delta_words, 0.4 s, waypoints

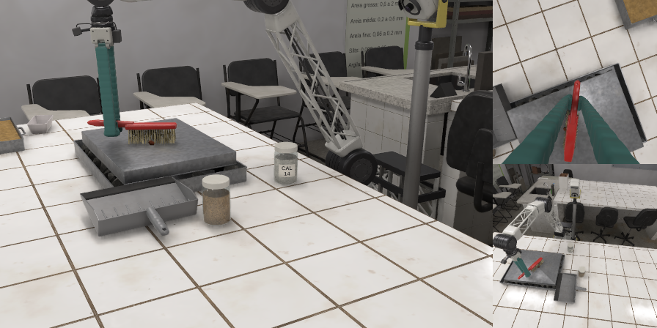R -422 465 1709, 0 100 2, -1 -2 100, 16. Camera 609, 0 33 94, 100 1 0

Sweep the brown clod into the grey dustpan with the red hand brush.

R right 6 near 126 tipnear 1 ccw 5 tipright 1 close 16
